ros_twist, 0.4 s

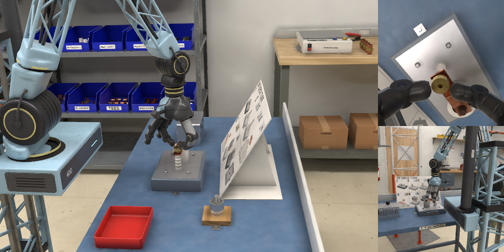R 429 221 927, 0 0 -100, -82 57 0, 24, tips 0 -25 158, 30 109 168, 0 22 160, -30 113 166. Camera 684 -1120 1520, -15 92 -36, 99 14 -4

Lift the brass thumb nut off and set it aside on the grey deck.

twist: {linear: {x: 0.001, y: 0.001, z: 0.001}, angular: {x: 0.00, y: 0.00, z: -1.75}}
gripper: {position: 0.023}
thumb: {thumb_x: 0.000, thumb_y: 0.004, thumb_z: 0.000}
index: {index_x: 0.000, index_y: 0.014, index_z: -0.010}
middle: {middle_x: 0.000, middle_y: 0.000, middle_z: 0.000}
ring: {ring_x: 0.000, ring_y: 0.019, ring_z: -0.017}
